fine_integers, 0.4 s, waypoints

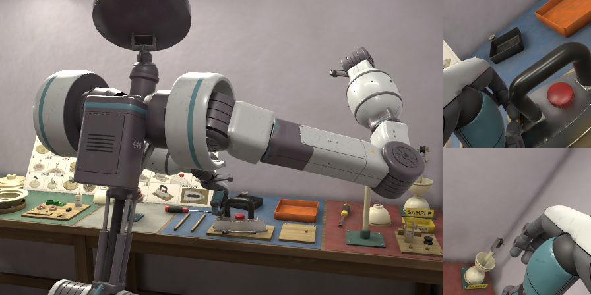R 762 -560 486, 34 -17 -93, 83 -41 38, 46, tips 22 25 153, 34 91 155, 9 91 154. L 624 -5 63, 0 1 -100, -100 -6 0, 0, tips 21 -45 134, 27 -67 136, 9 -54 81. Base. Camera -988 -625 677, 92 35 -20, 35 -93 0
76185,-55979,48557,23731,14836,2856,4625,2179,2453,15283,3404,9124,15474,920,9112,15413,62367,-509,6301,-22802,21517,103,0,2124,-4482,13443,2742,-6735,13607,863,-5421,8133,0,0,0

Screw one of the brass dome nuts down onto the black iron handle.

76318,-56104,48413,23746,14835,2837,4611,2167,2480,15281,3401,9139,15412,917,9118,15409,62678,-567,6283,-16984,26464,72,0,2124,-4382,13443,2742,-6835,13607,862,-5426,8272,-3,-14,1
